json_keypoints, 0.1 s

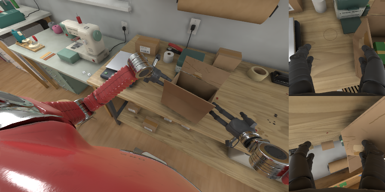R 475 -202 107, 84 30 -45, -22 95 23, 126, tips 18 -74 147, 18 72 147, -18 72 147, -18 -74 147. L 523 169 126, 62 -14 -77, -21 -98 1, 126, tips 18 72 147, 18 -74 147, -18 -74 146, -18 72 147. Camera 81 32 587, 52 26 -81, 45 -89 0
{"right": {"points": [374.4, -238.6, 160.3, 491.3, -271.6, 89.7, 459.4, -133.0, 123.6], "thumb": [18.4, -73.9, 146.6], "index": [18.4, 72.0, 147.1], "middle": [-18.4, 71.7, 147.3], "ring": [-18.4, -73.7, 146.7]}, "left": {"points": [447.9, 185.6, 218.2, 507.6, 97.7, 126.4, 537.8, 240.6, 125.3], "thumb": [18.5, 71.7, 147.2], "index": [18.4, -74.1, 146.5], "middle": [-18.4, -74.3, 146.5], "ring": [-18.4, 71.7, 147.4]}}

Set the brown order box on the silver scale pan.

{"right": {"points": [381.4, -223.9, 182.2, 499.4, -254.5, 112.4, 464.9, -116.7, 146.5], "thumb": [18.4, -73.8, 146.7], "index": [18.4, 81.5, 143.2], "middle": [-18.4, 82.6, 142.7], "ring": [-18.4, -73.6, 146.7]}, "left": {"points": [447.6, 195.4, 239.6, 508.4, 107.3, 148.6, 537.3, 250.5, 146.6], "thumb": [18.4, 82.6, 143.2], "middle": [-18.4, -74.1, 146.5], "ring": [-18.4, 82.7, 142.5]}}
